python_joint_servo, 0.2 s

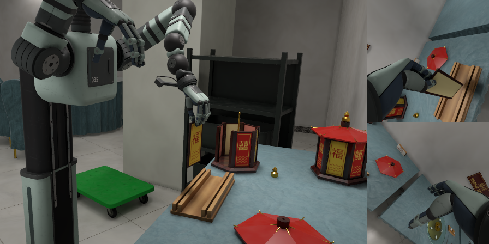R joints 157 -14 -68 113 -65 -22 -7, 428 -366 459, 0 0 -100, 100 0 0, 81, tips 13 -10 103, 18 89 104, 3 90 105, -11 90 102. L joints 130 18 53 124 43 19 -14, 458 31 259, 4 -1 -100, -91 41 -4, 0, tips 13 -33 104, 17 -46 106, 3 -45 105, -10 -43 102. Torso joints 836. Base. Camera 783 -920 487, -35 91 -22, 93 37 4
right.servo_j([2.746, -0.247, -1.180, 1.966, -1.143, -0.377, -0.128])
right.gripper.move(0.081)
right.move_thumb(0.013, -0.010, 0.103)
right.move_index(0.018, 0.089, 0.104)
right.move_middle(0.003, 0.090, 0.105)
right.move_ring(-0.011, 0.090, 0.102)
left.servo_j([2.271, 0.318, 0.930, 2.169, 0.743, 0.325, -0.236])
left.gripper.move(0.000)
left.move_thumb(0.013, -0.033, 0.104)
left.move_index(0.017, -0.046, 0.106)
left.move_middle(0.003, -0.045, 0.105)
left.move_ring(-0.010, -0.043, 0.102)
torso.move(0.836)
base.move(0.000, 0.000, 0.000)

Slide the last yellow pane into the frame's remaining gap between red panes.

right.servo_j([2.745, -0.243, -1.183, 1.966, -1.143, -0.377, -0.133])
left.servo_j([2.410, 0.591, 0.685, 2.186, 0.401, 0.096, -0.845])
left.move_thumb(0.014, -0.043, 0.100)
left.move_index(0.017, -0.040, 0.103)
left.move_middle(0.004, -0.043, 0.104)
left.move_ring(-0.010, -0.042, 0.101)
